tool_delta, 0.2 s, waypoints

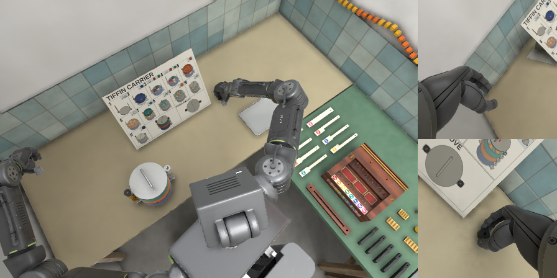R 54 1211 712, 0 100 0, -65 0 76, 21, tips 13 21 105, 20 54 106, 6 55 105, -8 34 54, -18 33 48. L -567 896 275, 0 100 0, 34 0 -94, 24, tips 13 -21 104, 17 -57 105, 4 -58 105, -10 -58 102, -23 -60 92. Base. Camera 2026, 0 93 37, 100 0 0

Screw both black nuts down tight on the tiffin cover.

R501500494500500500485t501509498i499493498m499496499r500500499l501500498 L500500500500500500501t500500500m500500500r500500500l500501500
